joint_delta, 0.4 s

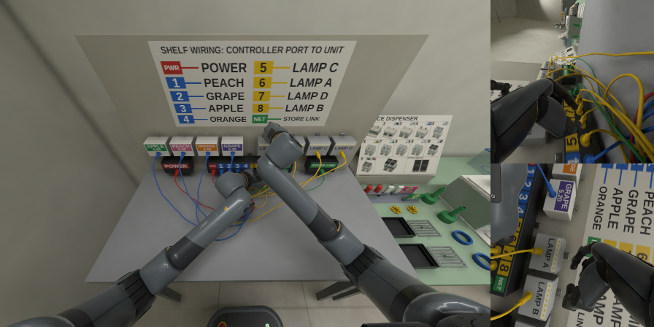R joints 25 20 -31 113 -19 -73 -17, 639 -152 256, 61 -61 -50, 74 66 11, 16, tips 17 24 107, 26 69 109, 6 44 75, -13 40 67. L joints 19 13 -43 102 15 -40 -44, 590 -81 91, 74 -8 -66, -6 98 -19, 11, tips 17 -27 124, 25 -66 125, 6 -44 75, -13 -40 67. Torso joints 703. Base. Camera 132 -2 621, 71 -2 -70, -3 -100 0

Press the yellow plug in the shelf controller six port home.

R499500499499499501501501t500500500i500500500m500500500r500500500 L544496482419485557571501t500500500i500500500m500500499r500500500 T501 B500500500
